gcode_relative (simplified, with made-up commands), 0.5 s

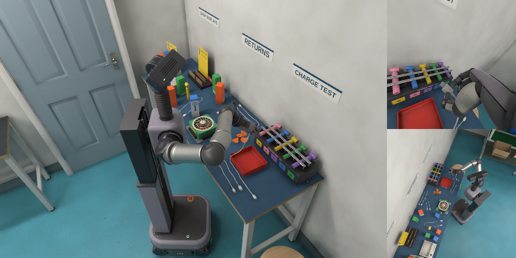R 466 23 308, 22 40 -89, 89 -46 1, 5, tips 15 26 91, 15 50 92, 5 38 53, -8 36 47. Base. Camera 303 -959 1260, -10 72 -69, 99 5 -9

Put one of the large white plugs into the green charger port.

G91 G1 X37.0 Y11.9 Z-44.4 A-1.1 B0.7 C-20.0 S0.0
